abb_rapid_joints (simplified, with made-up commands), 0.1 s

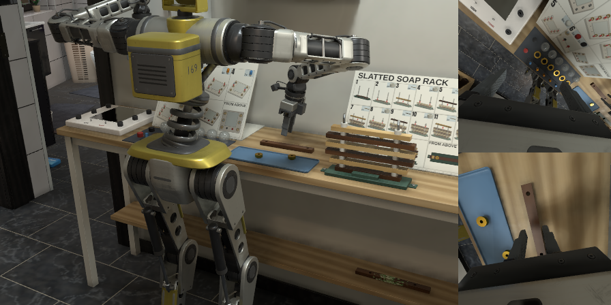R joints 78 42 -105 100 83 -59 150, 421 -137 67, 0 21 -98, 100 -1 0, 32. L joints 108 88 -90 120 -80 105 -117, 320 380 315, 0 0 -100, 48 -88 0, 110. Torso joints 461. Base. Camera -1189 -851 670, 80 47 -36, 50 -87 -4
T_ROB_R: MoveAbsJ [77.6,41.8,-105.0,99.9,82.5,-58.7,149.5], v10, fine, tool0;
T_ROB_R: g_MoveTo 31.9;
T_ROB_L: MoveAbsJ [108.5,87.7,-90.3,120.4,-79.8,105.4,-117.4], v10, fine, tool0;
T_ROB_L: g_MoveTo 110.0;
Set_torso [460.7];
Set_base [0.0,0.0,0.0];

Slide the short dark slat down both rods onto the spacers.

T_ROB_R: MoveAbsJ [77.3,41.7,-105.1,99.7,82.3,-58.4,149.5], v20, fine, tool0;
Set_base [0.2,0.0,0.0];
